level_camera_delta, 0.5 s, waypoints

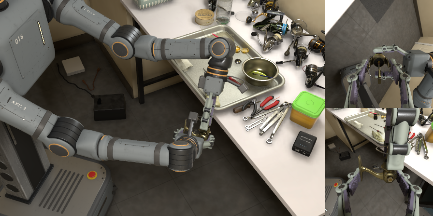R 98 948 777, 26 58 77, 95 0 -32, 80. L 128 903 794, -19 82 -53, -27 -57 -78, 54. Camera 1037, -1 73 69, 100 1 0

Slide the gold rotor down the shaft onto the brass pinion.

R500499500500500500494 L499503500500500500497
